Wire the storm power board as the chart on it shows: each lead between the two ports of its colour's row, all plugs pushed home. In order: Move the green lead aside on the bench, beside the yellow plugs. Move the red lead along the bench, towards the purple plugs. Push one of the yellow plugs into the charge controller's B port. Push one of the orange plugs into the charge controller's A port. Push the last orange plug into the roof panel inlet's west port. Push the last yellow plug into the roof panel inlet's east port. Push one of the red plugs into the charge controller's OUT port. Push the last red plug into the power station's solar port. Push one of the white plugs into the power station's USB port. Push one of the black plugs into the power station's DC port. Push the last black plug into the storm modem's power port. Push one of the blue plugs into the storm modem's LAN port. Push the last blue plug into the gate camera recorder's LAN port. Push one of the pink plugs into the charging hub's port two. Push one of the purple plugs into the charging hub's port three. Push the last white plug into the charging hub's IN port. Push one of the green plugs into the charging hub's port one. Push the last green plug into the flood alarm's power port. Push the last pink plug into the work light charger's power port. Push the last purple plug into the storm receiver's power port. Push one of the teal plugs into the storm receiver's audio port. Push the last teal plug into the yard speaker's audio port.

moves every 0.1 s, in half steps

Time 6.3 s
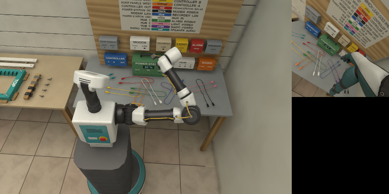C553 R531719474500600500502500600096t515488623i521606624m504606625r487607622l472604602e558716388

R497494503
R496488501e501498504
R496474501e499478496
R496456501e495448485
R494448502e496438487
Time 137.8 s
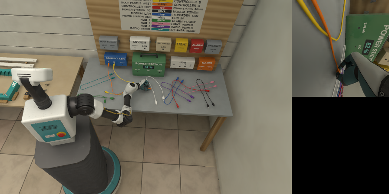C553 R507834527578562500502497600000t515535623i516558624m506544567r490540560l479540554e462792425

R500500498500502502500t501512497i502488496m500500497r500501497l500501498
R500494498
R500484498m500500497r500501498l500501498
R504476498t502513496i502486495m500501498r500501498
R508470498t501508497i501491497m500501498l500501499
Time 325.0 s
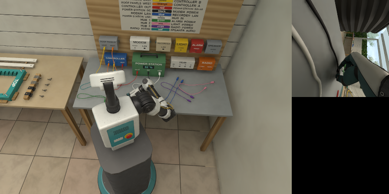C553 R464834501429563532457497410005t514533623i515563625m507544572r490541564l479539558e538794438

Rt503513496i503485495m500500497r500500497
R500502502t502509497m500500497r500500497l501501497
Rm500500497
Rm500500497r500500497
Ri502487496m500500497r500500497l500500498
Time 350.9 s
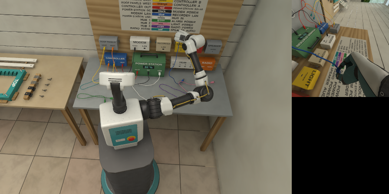C553 R559714543517553583403493525002t514534624i516559626m507545563r490543557l478542551e585735436

R496496500502500500500
hold
hold
hold
hold
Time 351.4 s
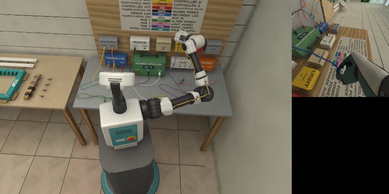C553 R559714543517552584403493524003t514534624i516559626m507545563r490543557l478542551e585734435

hold
hold
hold
hold
hold
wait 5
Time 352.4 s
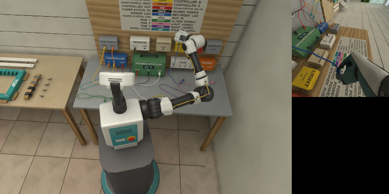C553 R559714543517552584403493525003t514534624i516559626m507545563r490543557l478542551e585734435

hold
hold
R474504499498496498500
R448512498498492498500
R420518496498488498500
R408520493498488498500t502509498
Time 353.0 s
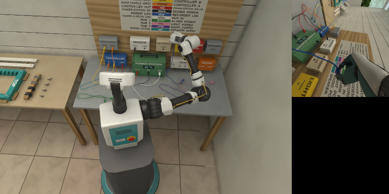C553 R548717543513553584402494519003t514534624i516559626m507545563r490543557l478542551e583739440

R394524491500486500500
R392530489500486500500
R396546491496486500500
R406560493494488500500
R416574497492490498500
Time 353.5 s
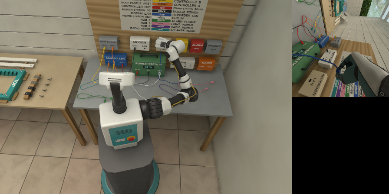C553 R523729541504555583400494508003t514534625i516559626m507545563r490543557l478542551e570756451

R422580496490490498500
R422584500490492500500
R426586506492492502500
R431586520492494504500
R437582534492498506500
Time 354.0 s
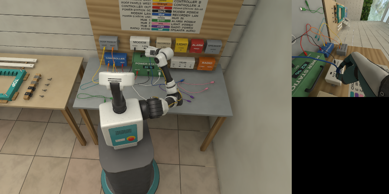C553 R506751544497561579400493502003t514534625i516559626m507545563r490543557l478542551e549776455

R444576552494502506500
R452570564494504504500
R466550573t501511497i501489497
R478530575498502500500t502513496i502487496r500500499
R490512568t502515495i502485495m500500499
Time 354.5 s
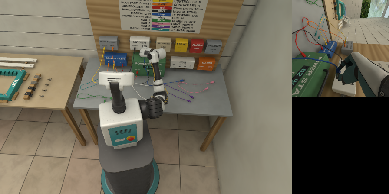C553 R496766561497565576401491504002t514534625i516559626m507545563r490543556l478542551e526782461

R496502556t502516495i503484494
R499494532t502518494i503482493
hold
Rt502516495i502484494
Rt502511497i502489497m500501500
